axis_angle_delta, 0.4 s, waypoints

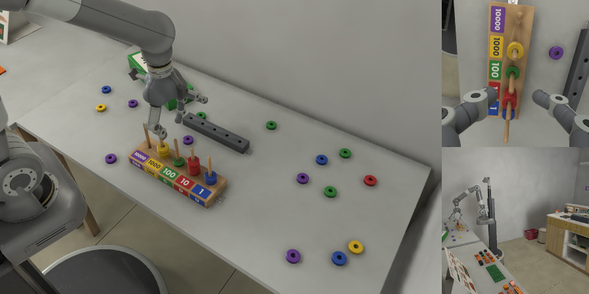R 449 -33 185, 1 -1 -100, 95 31 1, 47, tips 0 -36 175, 30 122 159, 0 34 178, -30 123 159. Base. Camera 94 -692 880, 43 53 -73, 77 -64 -2

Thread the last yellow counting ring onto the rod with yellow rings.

position: 5.2 -13.8 -1.0; rotation: -0.19 -0.03 0.98 5.7; gripper: 4.6; thumb: 0.0 0.0 0.0; index: 0.0 0.3 -0.3; middle: 0.0 0.0 0.0; ring: 0.0 0.2 -0.2
base: 0.0 0.0 0.0
